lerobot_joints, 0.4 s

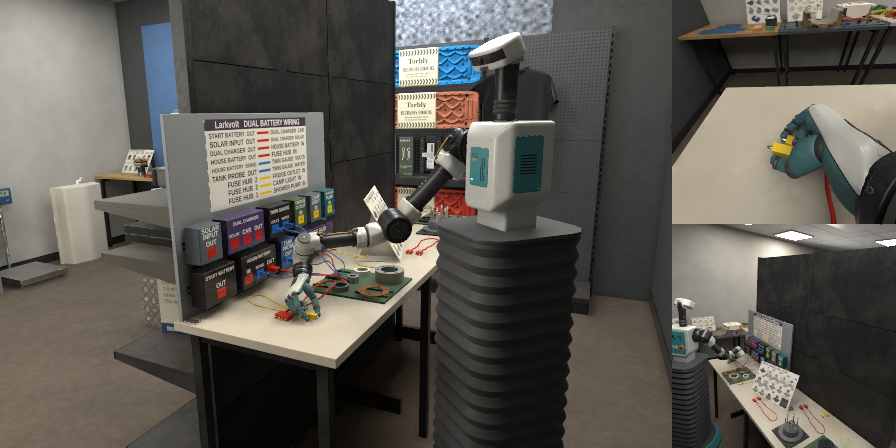R joints 34 12 53 61 -78 -30, 534 -162 864, -31 55 -78, 87 49 0, 17, tips 16 25 125, 15 69 125, 6 43 74, -10 40 66, -21 39 60. Torso joints 456. Base. Camera 893 1199 1453, -30 -93 -21, -95 31 -2
{"j1.pos": 34.1, "j2.pos": 11.7, "j3.pos": 53.1, "j4.pos": 60.9, "j5.pos": -78.0, "j6.pos": -30.0, "grip.pos": 17, "thumb_x.pos": 16.1, "thumb_y.pos": 24.5, "thumb_z.pos": 124.5, "index_x.pos": 15.3, "index_y.pos": 69.1, "index_z.pos": 125.4, "middle_x.pos": 6.3, "middle_y.pos": 43.4, "middle_z.pos": 74.2, "ring_x.pos": -9.5, "ring_y.pos": 39.7, "ring_z.pos": 66.5, "little_x.pos": -21.3, "little_y.pos": 39.0, "little_z.pos": 59.8, "t1.pos": 456.2, "forward.pos": 0.0, "left.pos": 0.0, "turn_left.pos": 0.0}

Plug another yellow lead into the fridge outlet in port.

{"j1.pos": 35.8, "j2.pos": 12.3, "j3.pos": 49.9, "j4.pos": 61.5, "j5.pos": -77.8, "j6.pos": -31.7, "grip.pos": 17, "thumb_x.pos": 14.2, "thumb_y.pos": 24.5, "thumb_z.pos": 124.5, "index_x.pos": 14.9, "index_y.pos": 69.1, "index_z.pos": 126.1, "middle_x.pos": 6.3, "middle_y.pos": 43.5, "middle_z.pos": 74.5, "ring_x.pos": -10.4, "ring_y.pos": 40.5, "ring_z.pos": 66.4, "little_x.pos": -21.2, "little_y.pos": 39.0, "little_z.pos": 59.8, "t1.pos": 456.1, "forward.pos": 0.0, "left.pos": 0.0, "turn_left.pos": 0.0}
